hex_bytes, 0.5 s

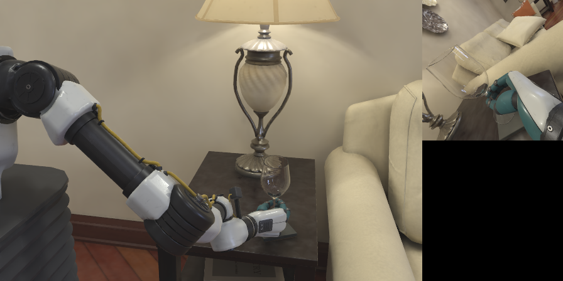R 174 588 1072, 20 12 97, 98 0 -21, 2, tips 16 38 124, 24 54 125, 7 56 125, -10 43 56, -22 42 51. Camera 671, 0 35 94, 100 0 0

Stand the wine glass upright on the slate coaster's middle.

7D77FD86E800800800FE7800800800800800800800800800800800800800800800
